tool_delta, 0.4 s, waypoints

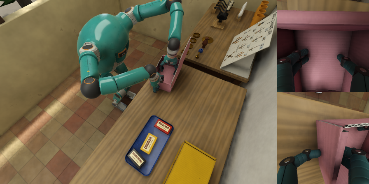R 96 760 528, 30 92 24, 38 -35 86, 9, tips 0 -13 125, 12 14 130, -12 14 130. L 172 766 659, -1 100 0, 87 1 -48, 75, tips 0 47 146, 12 -46 146, -12 -46 146. Base. Camera 785, -5 84 54, 100 6 0

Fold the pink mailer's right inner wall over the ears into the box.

R494513463510512504509t500495503i500504500m500504500 L502501510500501500485t500497500i500502501m500502501 B500500500
